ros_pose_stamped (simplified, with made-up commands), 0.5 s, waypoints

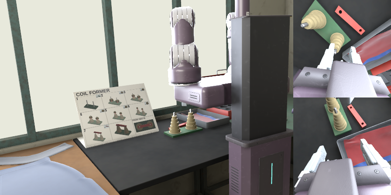R 338 -165 148, 6 68 -73, 99 -11 -2, 93. L 381 -12 154, 0 0 -100, 68 -73 0, 40. Base. Camera -832 747 460, 90 -39 -18, -41 -91 -7
right_pose: {position: {x: 0.3384, y: -0.1651, z: 0.1484}, orientation: {x: -0.697, y: -0.617, z: -0.266, w: 0.250}}
right_gripper: {position: 0.0925}
left_pose: {position: {x: 0.3812, y: -0.0123, z: 0.1537}, orientation: {x: 0.931, y: 0.366, z: 0.002, w: 0.000}}
left_gripper: {position: 0.0400}
base: {forward: 0.0000, left: 0.0000, turn_left: 0.000}

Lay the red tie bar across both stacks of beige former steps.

left_pose: {position: {x: 0.4187, y: -0.0024, z: 0.1452}, orientation: {x: 0.777, y: 0.630, z: 0.003, w: 0.003}}
left_gripper: {position: 0.0393}
